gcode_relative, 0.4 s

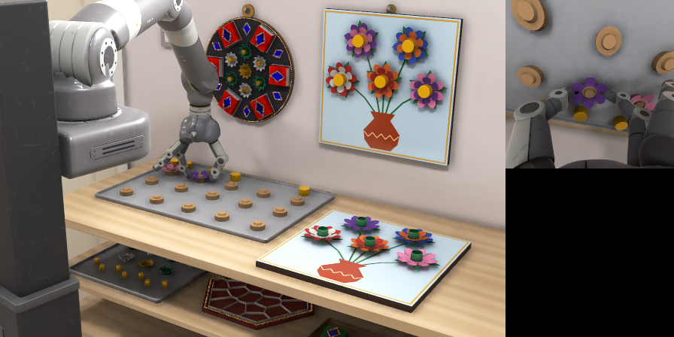R 675 354 831, 4 6 -100, -43 90 4, 52, tips 0 -40 176, 30 122 159, 0 36 178, -30 122 159. Base. Camera -680 -1134 1527, 69 65 -32, 69 -72 1

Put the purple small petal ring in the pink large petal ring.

G91 G1 X-0.4 Y-1.0 Z16.1 A0.0 B0.0 C0.0 S36.7
M100 (thumb) 0.0 1.4 -0.5
M100 (index) 0.0 -4.3 2.6
M100 (ring) 0.0 -4.2 2.5
